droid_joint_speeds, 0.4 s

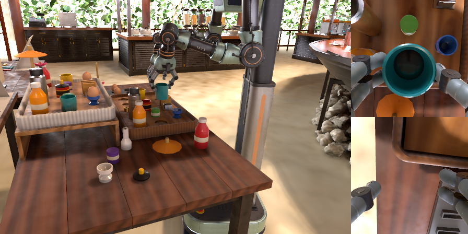R joints -4 13 99 13 -95 -28, 398 -306 888, 0 0 -100, 86 50 0, 68, tips 0 -43 145, 12 42 147, -12 42 146. L joints -14 1 121 21 -99 25, 361 165 964, 12 -33 -94, -94 -34 0, 50, tips 0 34 146, 12 -34 147, -12 -33 147. Torso joints 890. Base. Camera 335 1262 1259, -3 -93 -37, -100 2 3

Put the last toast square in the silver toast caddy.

[0.07, -0.01, -0.09, -0.01, 0.02, -0.02, 0.47, 0.000, 0.000, 0.000, 0.000, 0.000, 0.000, 0.000, 0.000, 0.000, -0.01, -0.01, -0.06, -0.01, 0.06, -0.03, 0.72, 0.000, 0.000, 0.000, 0.000, 0.000, 0.000, 0.000, 0.000, 0.000, 0.000, 0.000, 0.000, 0.000]
